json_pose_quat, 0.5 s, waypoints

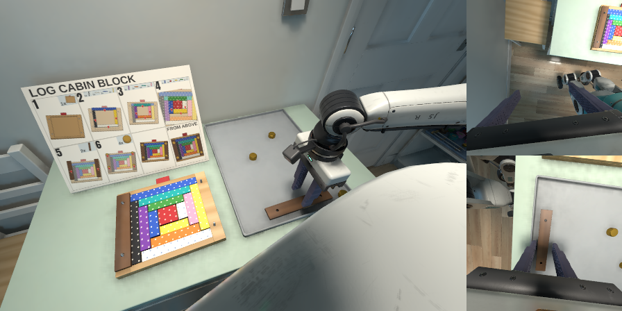R 266 -354 60, 0 0 -100, 95 -30 1, 42. L 260 402 307, 0 0 -100, 0 -100 0, 128. Base. Head -34 48. Camera 135 -44 524, 55 -38 -74, -56 -83 0
{"right": {"position": [0.266, -0.354, 0.060], "rotation": [0.003, 0.807, 0.590, 0.001], "gripper": 0.042}, "left": {"position": [0.260, 0.402, 0.307], "rotation": [0.001, 1.000, 0.001, 0.001], "gripper": 0.128}, "base": [0.000, 0.000, 0.000], "head": [-0.600, 0.837]}

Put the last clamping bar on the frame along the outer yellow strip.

{"right": {"position": [0.263, -0.359, 0.018], "rotation": [0.003, 0.794, 0.608, 0.001]}, "head": [-0.598, 0.837]}
